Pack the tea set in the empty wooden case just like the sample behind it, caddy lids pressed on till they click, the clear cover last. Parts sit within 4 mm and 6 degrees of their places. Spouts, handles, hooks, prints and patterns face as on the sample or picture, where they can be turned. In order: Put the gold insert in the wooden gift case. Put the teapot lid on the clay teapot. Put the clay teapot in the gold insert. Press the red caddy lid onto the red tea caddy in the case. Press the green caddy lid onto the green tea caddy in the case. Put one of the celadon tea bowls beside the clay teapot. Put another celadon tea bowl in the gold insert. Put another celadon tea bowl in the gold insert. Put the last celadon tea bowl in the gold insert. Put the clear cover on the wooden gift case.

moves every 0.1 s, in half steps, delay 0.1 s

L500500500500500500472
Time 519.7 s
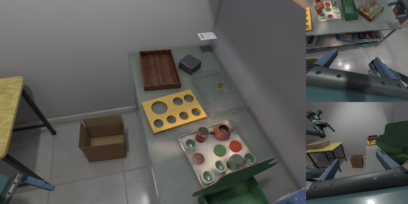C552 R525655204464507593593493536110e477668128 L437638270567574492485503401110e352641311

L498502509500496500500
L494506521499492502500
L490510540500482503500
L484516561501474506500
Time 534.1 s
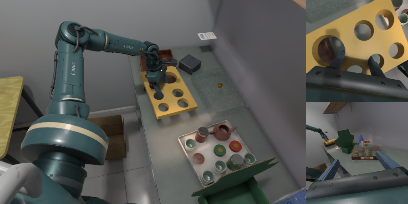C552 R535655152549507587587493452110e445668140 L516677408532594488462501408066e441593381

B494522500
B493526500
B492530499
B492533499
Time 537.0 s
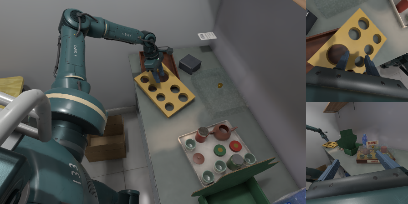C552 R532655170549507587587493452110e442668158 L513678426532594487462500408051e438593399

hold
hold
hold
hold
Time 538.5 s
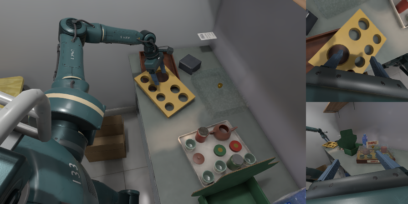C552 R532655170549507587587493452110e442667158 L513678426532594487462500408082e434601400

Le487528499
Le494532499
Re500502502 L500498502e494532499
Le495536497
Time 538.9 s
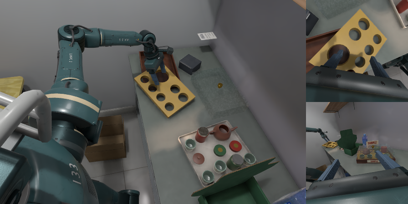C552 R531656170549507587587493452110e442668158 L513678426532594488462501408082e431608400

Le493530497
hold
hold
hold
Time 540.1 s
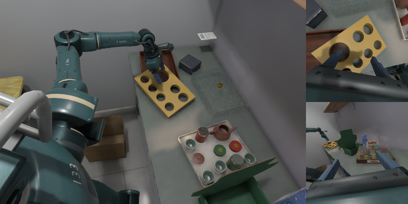C552 R532655170549507587587493452110e442668158 L514674425535593495484501401087e428612399

L506498499500462498500
L506498499499462496500
L506500499499464496500
L505502497501464498500
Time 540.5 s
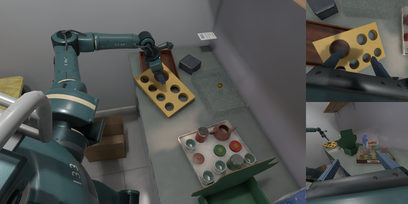C552 R532655170549507587587493452110e442668158 L515674425537593505512500401087e426611398

L503502497501462498500
L504502499500462498500
L504502499500462498500e502502501
L505504497501462498500
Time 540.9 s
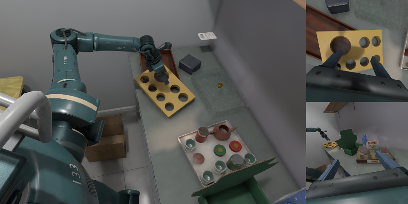C552 R531655170549507587587493452110e442668158 L516674425536592515538500407087e425609398

L503504497501462498500
L502506500501462498500
L504506499501464498500
L503506497501462498500
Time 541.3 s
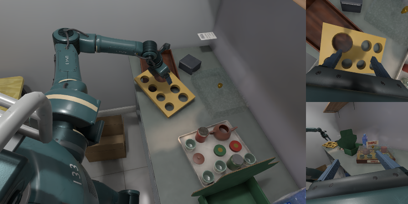C552 R532655170549507587587493452110e442668158 L517675424532591526562501421087e427609399

L501506498501462498500
L501506498501462498500
L501506498502462500500
L501508498502464500500
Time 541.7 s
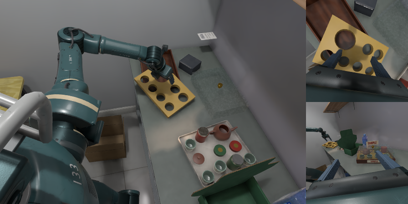C552 R532655170549507587587493452110e442668158 L518676424525590535581500441087e431609400

L501508498501464498500
L501510496501462498500
L501510496502462500500
L501512498502464500500
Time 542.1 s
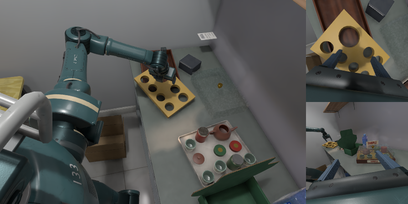C552 R531655170549507587587493452110e442668158 L518678423516589542594500465087e436609401

L500514498502462500500
L499516496502464500500
L501516496502470500500
L501516496502478501500
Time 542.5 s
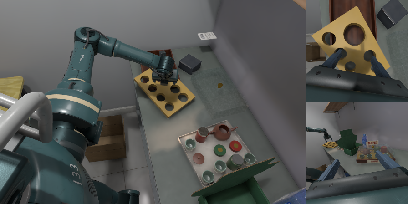C552 R532655170549507587587493452110e442668158 L518681422504589546600500490087e444610402

L500514498502488501500
L500510500500494500500
L500506500
L500504500500498500500
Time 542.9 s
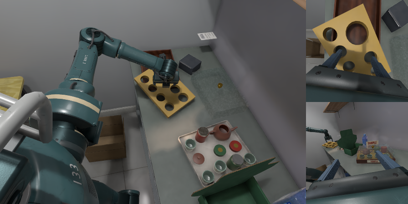C552 R532655170549507587587493452110e442668158 L518684422500588547600500500087e448610402

hold
L500500500
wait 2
L500502502504500501500
L501504504508500500500
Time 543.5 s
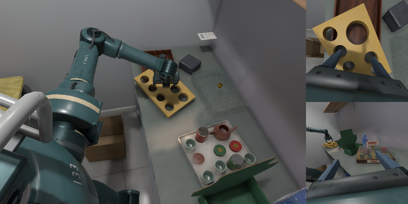C552 R532655170549507587587493452110e442668158 L518684422500588547600500500087e448611402

L499510504515500501500
L497516507521500503500
L498528509524500505500
L500536508521500503500
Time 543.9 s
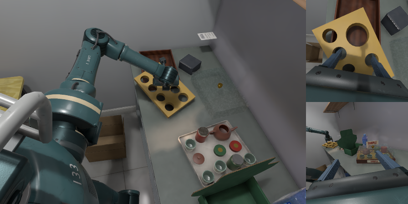C552 R532655170549507587587493452110e442668158 L518687423498582558600502500087e451611402

L499540506515500501500
L499538502
L500530500
L500522498
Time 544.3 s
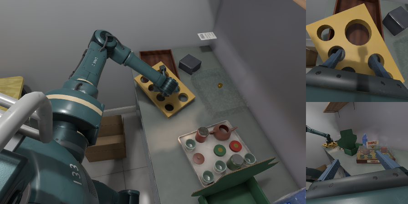C552 R532655170549507587587493452110e442668158 L517694425497576565600503500087e457613402

hold
hold
hold
L500500500500500500460
L500500500500500500460
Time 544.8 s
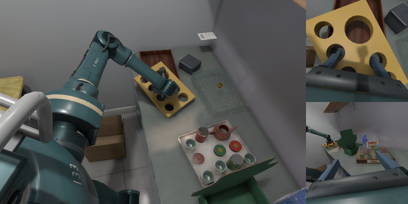C552 R532655170549507587587493452110e442668158 L517696424498576565600503500087e458613402

L500500500500500500460
L500500500500500500460
L500502500500500502490
L500502500500500502490
L500502502500500500490
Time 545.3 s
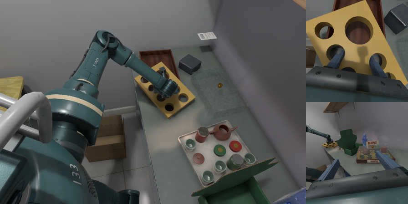C552 R531655170549507587587493452110e442668158 L518696424497576565600503500073e458613402

hold
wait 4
L499486502
L497468507498502500500
L491446525496510501500
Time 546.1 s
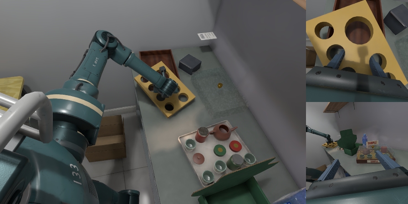C552 R532655170549507587587493452110e442668158 L517694425498576565600503500073e458613402

L482438545494520499500
L473450566489528498500
L467470578487532499500
L465486584488536501500
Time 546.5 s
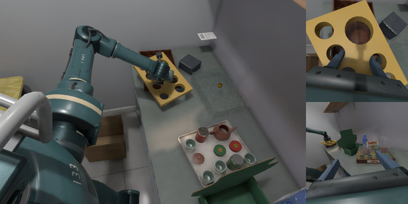C552 R531655170549507587587493452110e442668158 L513684435507580559599502484073e444609402

L464498583488536503500e446492490
L466510580486536503500
L469516575486534503500
L472522562491528504500
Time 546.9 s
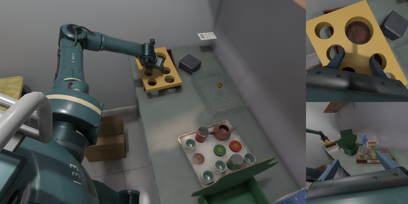C552 R531655170549507587587493452110e442669158 L505684453520586547591501459073e432606400

L480526544495520503500
L491524523
L498518509500504500500
L500510500
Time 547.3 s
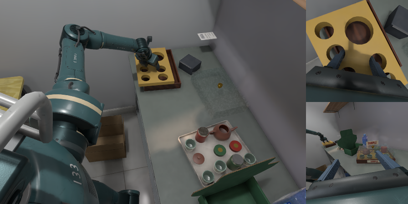C552 R532655170549507587587493452110e442669158 L502689461524588541586500449073e434607400

L500506498
hold
L501502498
hold
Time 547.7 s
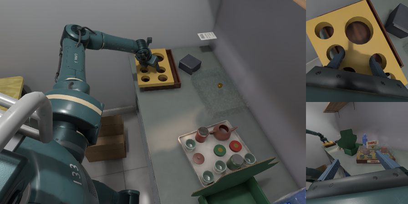C552 R532655170549507587587493452110e442668158 L502690461524588541586501448073e434607401

hold
hold
L509500510
L522500522
L535504533
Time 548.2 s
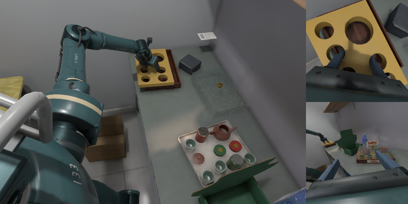C552 R531655170549507587587493452110e442668158 L502690461524588541586500449073e435607401

L540508538
L532516531
L519524520
L506528509
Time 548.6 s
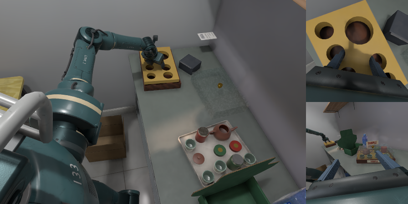C552 R532655170549507587587493452110e442669158 L510692468524588541586500448073e446610402

L500530502
L498530500
L500528500
L500524500
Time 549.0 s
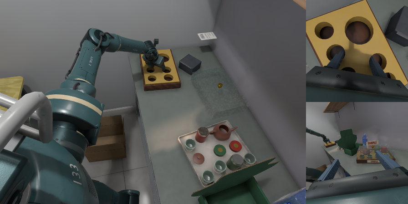C552 R532655170549507587587493452110e442669158 L510699469524588541586500448073e451612402

L500516500
L500510500
hold
hold
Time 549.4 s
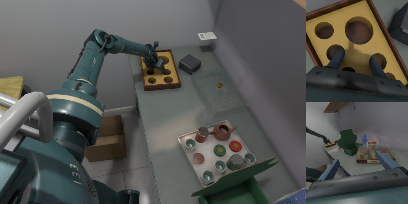C552 R532655170549507587587493452110e442668158 L510702469524588541586500448073e454613402

L500502500500500500512
hold
hold
hold
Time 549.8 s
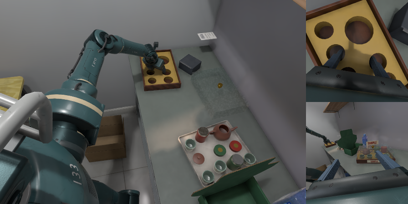C552 R532655170549507587587493452110e442669158 L510702469525588541586500448085e454613402

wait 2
L500484500
L500466500
L500452498
L504444491500504500500
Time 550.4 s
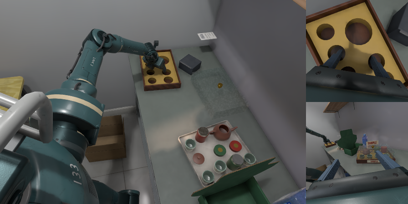C552 R532655170549507587587493452110e442669158 L510699469524588541586500448085e452612402

L511436469502512500500e446488498
L519430442503522497460e431490494
L528438417503530497460
L532450402503536497460
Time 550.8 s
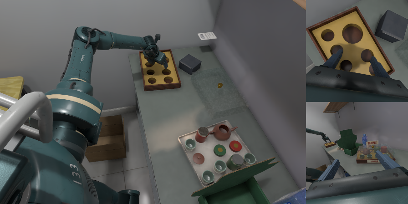C552 R532655170549507587587493452110e442668158 L513686463528587540581500441084e441609402

L535466395503538495460
L534474393503540495463
L536480393503540495500
L536484391503538495500e483502496
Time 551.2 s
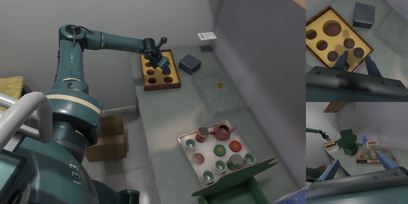C552 R532655170549507587587493452110e442668158 L520678442540585533563501422048e431607400

L534488391503538493500
L534490391503540493500
L534494391501540494500
L534496391501538494500
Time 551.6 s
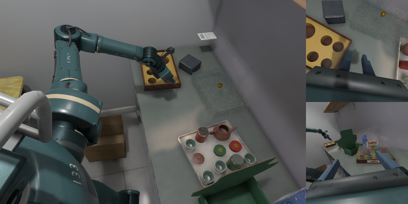C552 R531655170549507587587493452110e442668158 L527675419552583522538501408029e429606399

L534498391501538494500e515508505
L533498389501540494500
L532500392501538494500
L531502390499538494500
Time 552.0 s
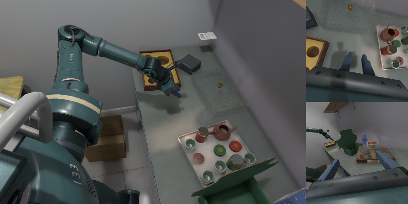C552 R532656170549507587587493452110e442669158 L535674396560580507511501401029e432607400

L532504392499538494500
L531506390499540494500
L529508390499540494500
L527510391499538494500
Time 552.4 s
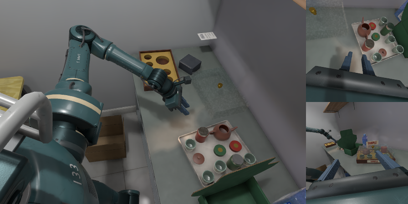C552 R532655170549507587587493452110e442669158 L542675372562577489482501402029e441608402

L529512390499538494500
L529516390497538495500
L527520397497536495500
L523522408497534495500
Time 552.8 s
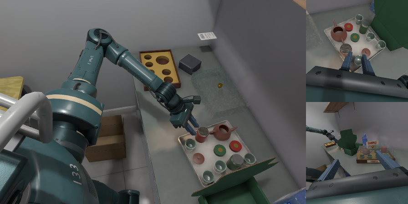C552 R532655170549507587587493452110e442668158 L548678349560575471456500410029e456612402

L515524435497524497500
L510522463498512499500
L504514483500506498500
L501506494
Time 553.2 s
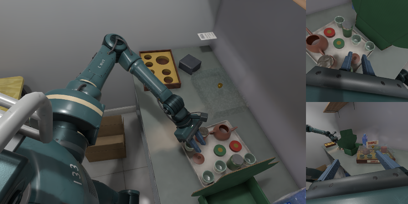C552 R532655170549507587587493452110e442668158 L552683335555573459440500420029e468615400

L500502500
L500502500
hold
hold
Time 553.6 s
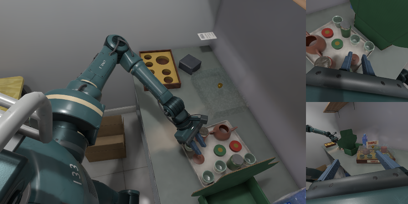C552 R532655170549507587587493452110e442668158 L552684334555572459440501420029e468616400

hold
L503510497
L509524496
L513546493e533510490
L513560495
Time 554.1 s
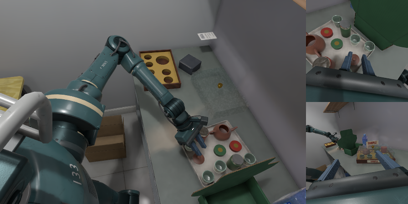C552 R532655170549507587587493452110e442669158 L553686333555572459440501420029e470617399

L509558496498502500500
L501550498
L502536500500500500500
L500522500
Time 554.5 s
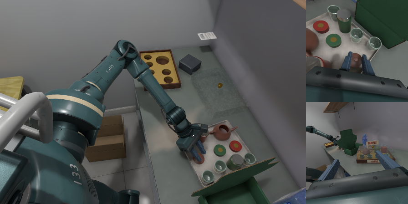C552 R532655170549507587587493452110e442669158 L555698332555572458439500421029e476620397

L500510500
hold
hold
L500500500500500500494
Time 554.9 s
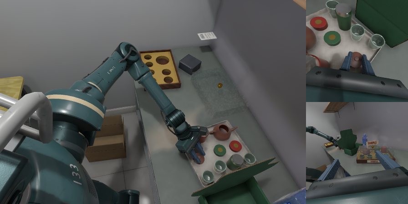C552 R532655170549507587587493452110e442669158 L555701332555572458439500421029e477622396

hold
L500500500500500500494
hold
L500500500500500500494
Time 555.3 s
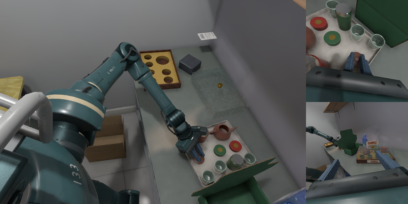C552 R532655170549507587587493452110e442669158 L555701332555572458439500421018e477622396

hold
L500500500500500500495
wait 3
L500486500
L500468502
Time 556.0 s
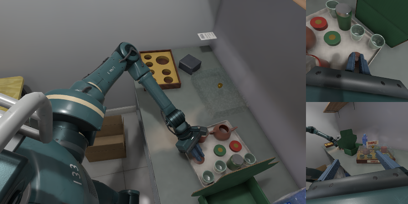C552 R532655170549507587587493452110e442669158 L555701332555572458439500421013e477622396

L505444505500498500500
L511428512500494500500
L524418523500486500500
L539418536500480500500
